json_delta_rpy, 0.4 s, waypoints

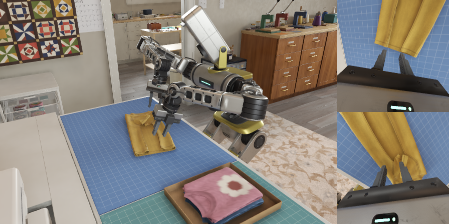R 356 -97 880, 30 2 -95, 82 -52 25, 35. L 446 131 861, 29 -25 -92, -92 18 -34, 35. Base. Camera 865 993 1395, -43 -80 -42, -87 49 -3

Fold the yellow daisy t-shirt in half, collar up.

{"right": {"position": {"x": 79.3, "y": 28.6, "z": 2.4}, "rotation": {"roll": -3.7, "pitch": 2.0, "yaw": 18.4}}, "left": {"position": {"x": -26.3, "y": 1.2, "z": -3.8}, "rotation": {"roll": -1.3, "pitch": 3.6, "yaw": 15.0}}, "base": {"forward": -0.1, "left": 0.0, "turn_left": 0.0}}
